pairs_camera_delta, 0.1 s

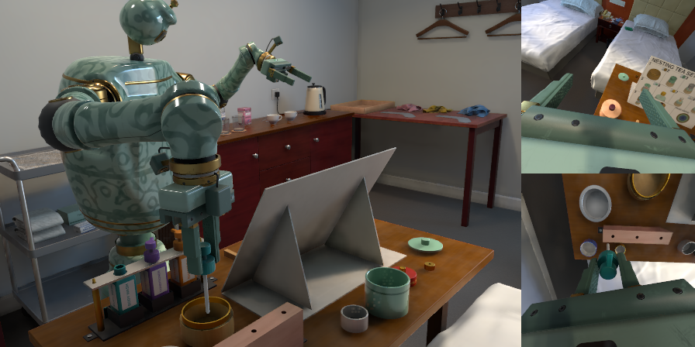R -82 124 652, 5 96 27, 50 -25 83, 31. L 128 -309 1492, 79 49 -37, -54 25 -80, 110. Base. Camera 534, -4 -96 -27

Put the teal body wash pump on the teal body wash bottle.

R: position x=+0 y=-2 z=+1 rotation rx=-0.2 ry=+0.0 rz=+0.0 grip=-5 | L: position x=+1 y=+0 z=+2 rotation rx=-0.1 ry=+0.0 rz=+0.0 | base forward=+1 left=+30 turn_left=-2.3
